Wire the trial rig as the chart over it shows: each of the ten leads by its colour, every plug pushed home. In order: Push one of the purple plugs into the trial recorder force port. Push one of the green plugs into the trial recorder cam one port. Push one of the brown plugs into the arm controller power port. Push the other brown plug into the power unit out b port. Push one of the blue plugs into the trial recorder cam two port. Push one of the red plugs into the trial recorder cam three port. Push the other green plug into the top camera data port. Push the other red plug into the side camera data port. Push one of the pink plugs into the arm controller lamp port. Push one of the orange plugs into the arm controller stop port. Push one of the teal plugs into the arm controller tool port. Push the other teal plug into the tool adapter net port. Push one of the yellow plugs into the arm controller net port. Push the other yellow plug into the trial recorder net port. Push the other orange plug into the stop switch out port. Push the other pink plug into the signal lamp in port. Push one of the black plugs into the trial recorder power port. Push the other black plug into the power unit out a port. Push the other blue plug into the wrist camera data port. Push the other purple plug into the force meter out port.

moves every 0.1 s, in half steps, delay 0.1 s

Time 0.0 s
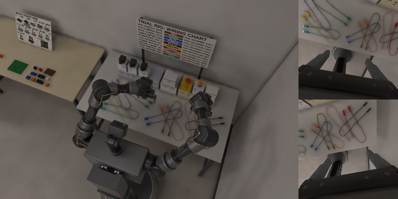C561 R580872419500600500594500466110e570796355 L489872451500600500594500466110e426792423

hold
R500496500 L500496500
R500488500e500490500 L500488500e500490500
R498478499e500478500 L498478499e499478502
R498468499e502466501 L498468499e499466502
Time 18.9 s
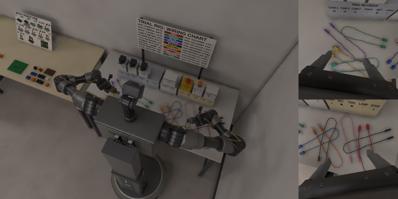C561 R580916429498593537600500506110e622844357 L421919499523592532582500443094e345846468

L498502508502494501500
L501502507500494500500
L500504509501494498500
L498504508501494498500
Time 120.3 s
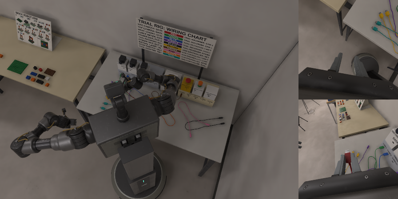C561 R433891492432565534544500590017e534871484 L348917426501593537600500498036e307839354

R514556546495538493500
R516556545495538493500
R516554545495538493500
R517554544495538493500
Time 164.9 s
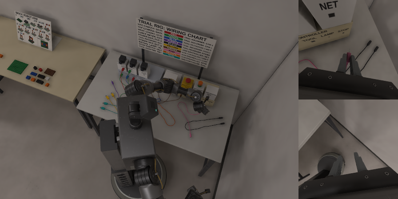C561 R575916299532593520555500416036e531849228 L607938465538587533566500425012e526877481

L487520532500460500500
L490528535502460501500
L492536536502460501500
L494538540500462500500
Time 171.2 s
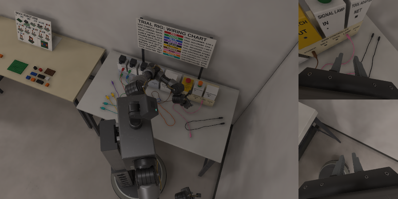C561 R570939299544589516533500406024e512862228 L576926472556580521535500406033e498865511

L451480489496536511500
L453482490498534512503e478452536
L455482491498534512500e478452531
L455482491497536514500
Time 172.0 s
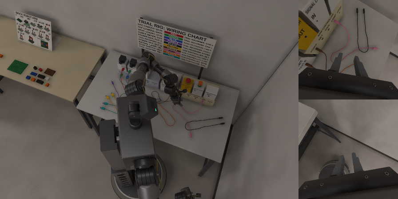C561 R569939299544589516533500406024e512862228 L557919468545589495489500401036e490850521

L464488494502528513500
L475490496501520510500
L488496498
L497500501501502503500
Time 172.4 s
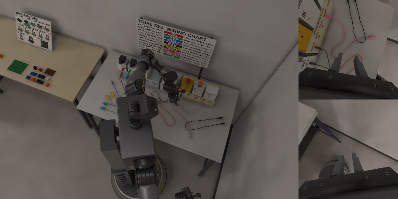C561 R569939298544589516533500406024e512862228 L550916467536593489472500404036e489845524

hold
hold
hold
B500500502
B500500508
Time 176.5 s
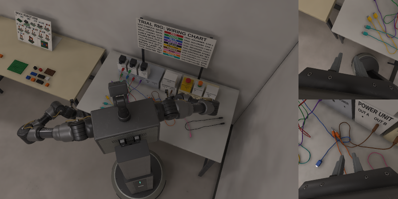C561 R520939482478589541589500546024e597862437 L356916440506593537599500485036e308845369

B500500534
L502500501 B500500527
B500500522
B500500516
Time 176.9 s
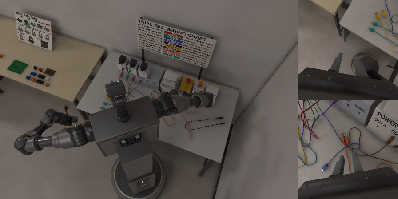C561 R510939486475589539584500554024e591862446 L350916430502593537600500494036e309845357

R503500499500502500500 L501500503 B500500510
hold
hold
hold
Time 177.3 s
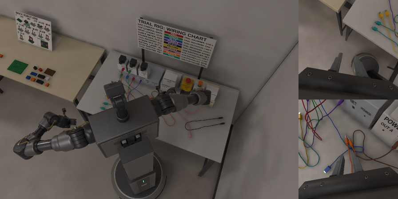C561 R506939488474589538583500556024e589862450 L348916426501593537600500497036e309845352

R497544496502504501500
R498584492504510502500
R500580487505514503500
R507546488507514504500
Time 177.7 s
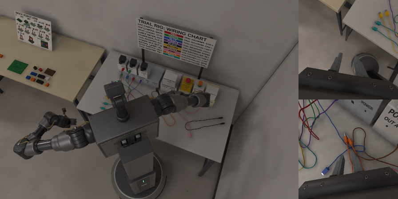C561 R506950487475588540585500552024e587870443 L348917426501593537600500497036e309845352

R504520493
R502508496502504501500
hold
R497500501
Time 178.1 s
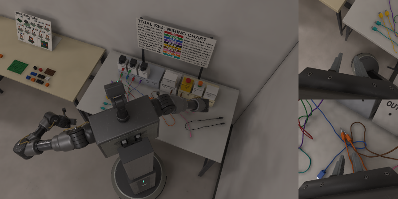C561 R507954485476587544588500548024e586872439 L348916426501593537600500497036e309845352

hold
R500498500
hold
hold
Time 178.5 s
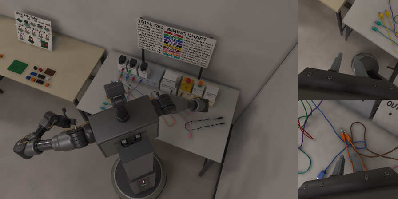C561 R506953485476587544588500548024e586872439 L348916426501593537600500497036e309845352

hold
R497518505
R494536506
R495548504
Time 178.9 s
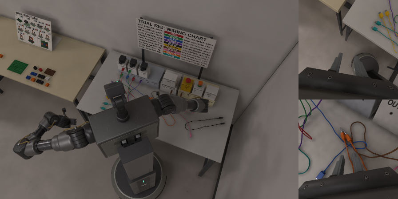C561 R506957486476587544588500548024e585874439 L348916426501593537600500497036e309845352

R499546502
R500534500
R500516500
hold
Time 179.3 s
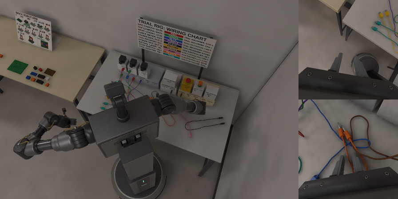C561 R506964486476587544588500548024e582878437 L348916426501593537600500497036e309845352

R500500500
R500500500500500500476
hold
hold
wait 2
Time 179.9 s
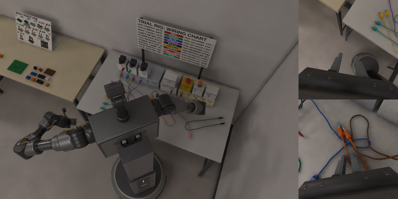C561 R506964486476587544588500548004e582878437 L348916426501593537600500497036e309845352

hold
R500496500
R500478500
R503460495
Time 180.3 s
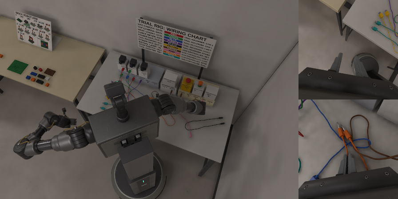C561 R506963486476587544588500548003e582877437 L348916426501593537600500497036e309845352

R514450466500504500500
R522452435500510500500e536472472
R523468408502520501500e524498436
R518492396502528501500e500530400
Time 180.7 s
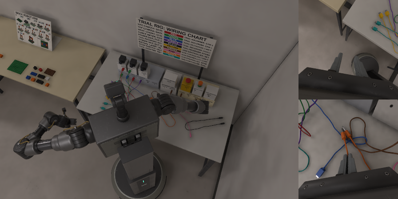C561 R508955480477587544589501545003e587873435 L348917426501593537600500497036e309845352

R517520398501532498500
R516538413499530497500 L498500499
R511550447502520496500
R504550480501508498500
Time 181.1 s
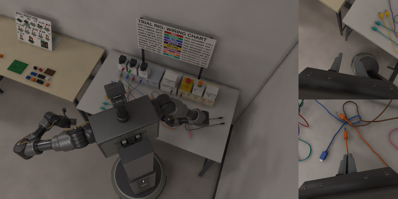C561 R511957460486587548596501527003e585880415 L348916426501593537600500497036e309845352

R502534496
R501514503500500500521
hold
hold
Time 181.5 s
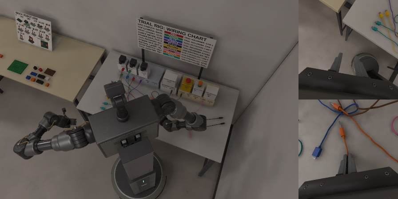C561 R512964458488587549597500523003e581883410 L348917426501593537600500497036e309845352

hold
hold
R500500500
R500498500
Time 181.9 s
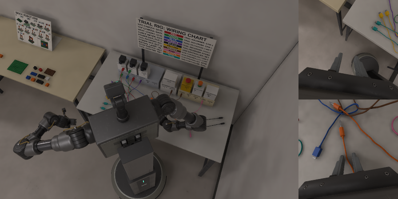C561 R512964458488586549597500523024e581884410 L348917426501593537600500497036e309845352

R500482500
R500464500
R500450500
R500450500
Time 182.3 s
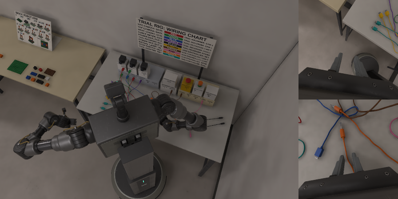C561 R512959458488587549597500523024e583882409 L348916426501593537600500497036e309845352

R500468500
R502488501
hold
R500500500500500500500
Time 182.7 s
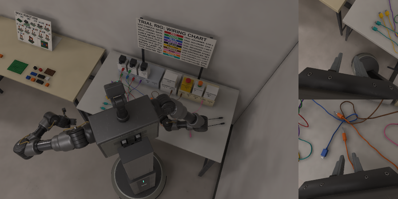C561 R512953458488587549597500523024e583882409 L348916426501593537600500497036e309845352

hold
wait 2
R490494535500500500507
R480490571
R474488593
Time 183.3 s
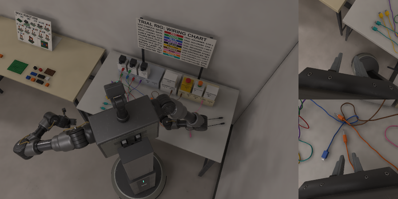C561 R510952464488586549597500523031e583882414 L348916426501593537600500497036e309845352

R476492585e495494584
R482502563e494496561 L500500500
R489510533e492500532
R493508512
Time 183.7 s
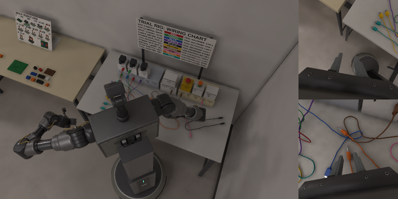C561 R506953478489587549597500523031e581882426 L348917426501593537600500497036e309845352

hold
hold
R500500500500502500500
hold
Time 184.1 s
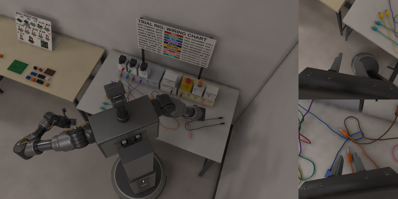C561 R505953478489587549597500523031e581882427 L348916426501593537600500497036e309845352

hold
hold
R500526500
R501550503500502500500
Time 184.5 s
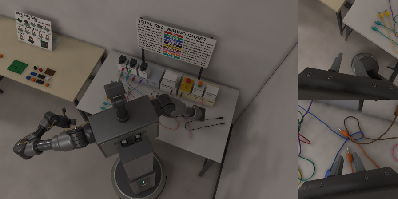C561 R505955478489587549597500522031e580883426 L348916426501593537600500497036e309845352

R501552503
R500536500
R500522500
R501510498
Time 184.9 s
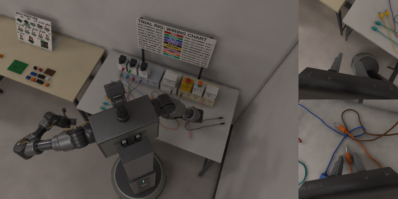C561 R505963478489587549598500521031e577886425 L348916426501593537600500497036e309845352

R500504500
hold
hold
R500500500500500500469
hold
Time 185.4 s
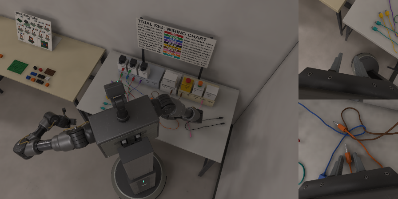C561 R505964478489587549598500521031e577886425 L348916426501593537600500497036e309845352

hold
hold
hold
hold
R500496500
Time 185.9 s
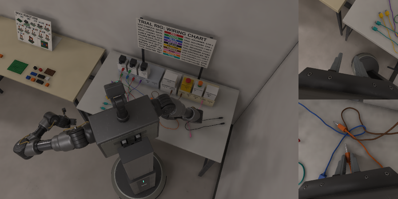C561 R505964478489587549598500521014e577886425 L348916426501593537600500497036e309845352

R500478500502496501500
R499456502504490502500
R496428503508480502500
R494406503511474504500e547448526
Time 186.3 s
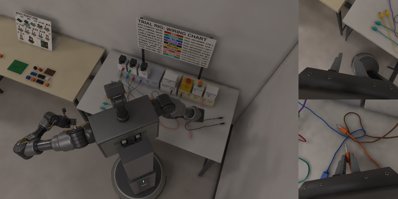C561 R505955479485585550596500529014e581882426 L348917426501593537600500497036e309845352

R491402504515468506500e551438532
R490404506515466506500
R488410505514464508500
R488412505513464509500
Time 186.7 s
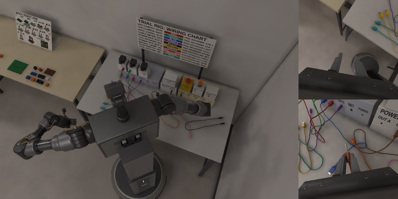C561 R503938479472580553588500547014e589872431 L348916426501593537600500497036e309845352

R488414505514464512500
R486418504514464512500
R486420504512464511500
R486422504511464513500
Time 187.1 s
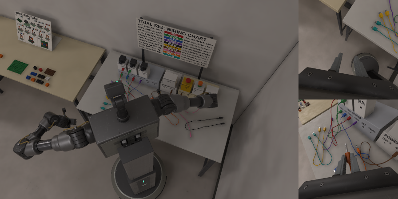C561 R501918481450571550571500570014e599851442 L348916426501593537600500497036e309845352

R485426503509464512500
R485428503508464514500
R485432503508464514500
R486438504507464515500
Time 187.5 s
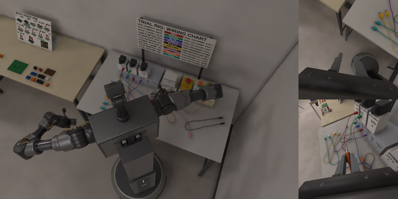C561 R498905481435564541554500584014e602837448 L348916426501593537600500497036e309845352

R485440506507464515500
R486444504507464515500
R485448503505464516500
R485450503505464516500
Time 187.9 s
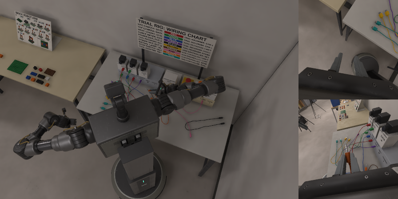C561 R495893482420554526531500595014e603823452 L348916426501593537600500497036e309845352

R486456501503464515500
R487462502502464517500
R486466504500464516500
R486470504500466516500
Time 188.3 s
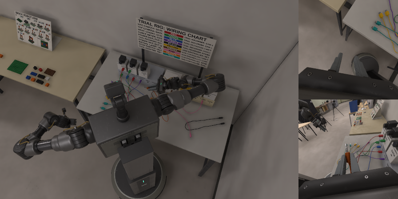C561 R492884482410544505505500600014e603820453 L348916426501593537600500497036e309845352

R487472502498464517500
R487478502498464517500
R487482502498464517500
R487486502497466514500
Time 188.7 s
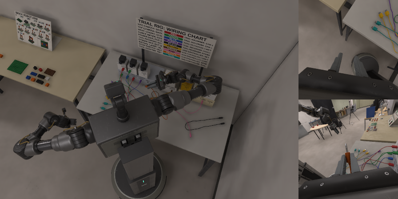C561 R489879483407533481480500598014e600829455 L348916426501593537600500497036e309845352

R489490503496472511500
R492494502495480509500
hold
hold
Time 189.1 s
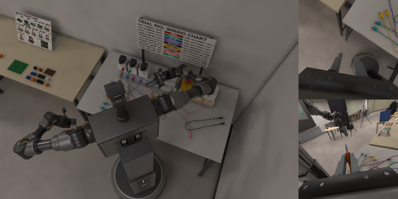C561 R487877484410525464463501593014e594841460 L348917426501593537600500497036e309845352

hold
hold
hold
B500500498
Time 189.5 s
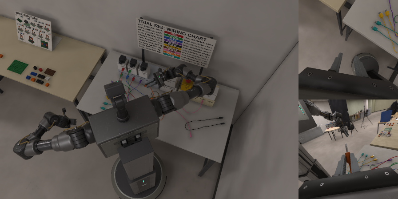C561 R488877483410525464463501593014e594841460 L348916426501593537600500497036e309845352

B500500488
B500500474
R504500500502500501500 L504498502 B500500460
B500500449
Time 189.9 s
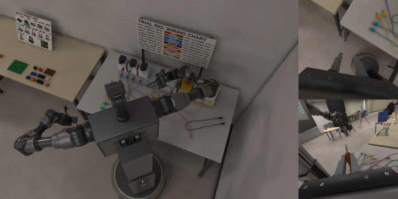C561 R493877482408525469468500595014e597841456 L351917432503593537600500492036e309845358

R504500500 B500500440
R503500499 L502500501 B500500433
B500500429
L500500500 B500500427
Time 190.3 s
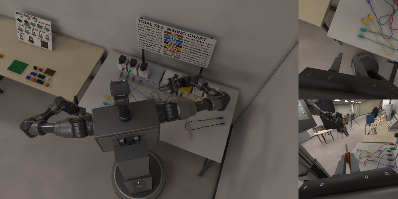C561 R515877475404525487487500599014e611840430 L366916453510593536596500473036e310845386

B500500427
B500500431
B500500436
B500500444
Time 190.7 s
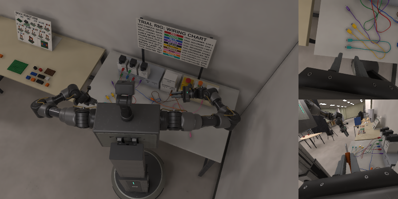C561 R537877461403525508508500600014e621840397 L387916473518593533588500453036e317845420

B500500455
B500500466
B500500479
R497500501 L496500498
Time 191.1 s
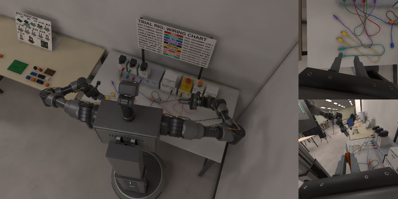C561 R549877451405525521522500598014e623840372 L401916482522593530581500441036e328845443

R496500503
hold
hold
L500500500
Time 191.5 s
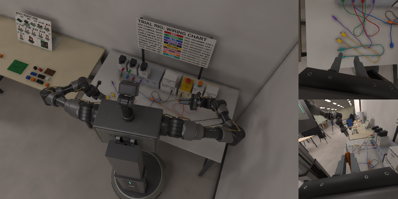C561 R548877451405525521522500598014e623841372 L401916482522593530581500441036e327845443

hold
hold
hold
hold
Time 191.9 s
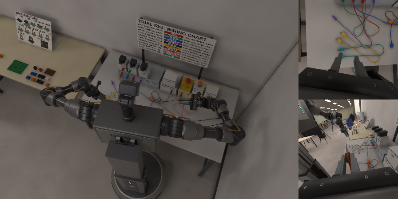C561 R548877451405525521522500598014e623841372 L401916482522593530581500441036e327845443

hold
hold
R494480490500494504500
R485454478501488510500
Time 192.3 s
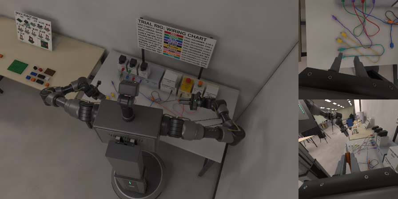C561 R548877451405525521521500598014e623841372 L401916482522593530581500441036e327845443

R474424465504480518500
R464404458503474524500
R459392455501470528500
R459388457500470530500
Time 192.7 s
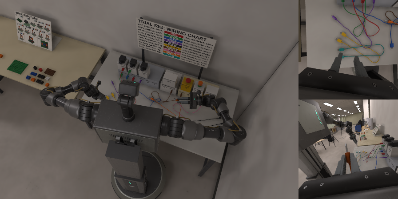C561 R542861444401512506507500600014e624838372 L401916482522593530581500441036e327845443

R459390457499470531500
R459390459498470533500
R459390459496472532500
R459390462493472533500
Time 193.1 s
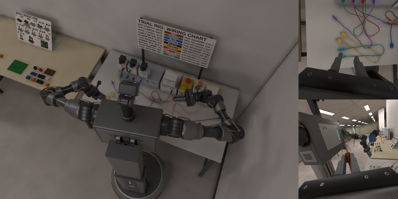C561 R533836434402488484483500599014e622844376 L401916482522593530581500441036e327845443

R460392465492474535500
R460394469492476535500
R462404477489480533500
R469422485489484528500
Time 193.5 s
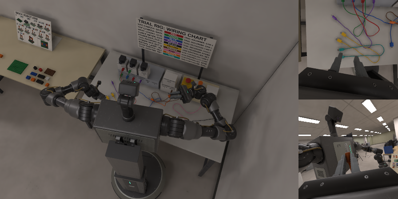C561 R525817428410469470468500595014e616856382 L401916482522593530581500441036e327845443

R483454493492492519500
R495480497
hold
hold
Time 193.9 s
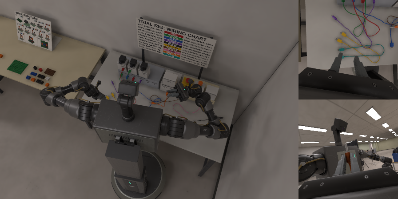C561 R522809427415458467463500593014e609866389 L401917482522593530581500441036e327845443

hold
hold
R497500501
R500512509500504500500
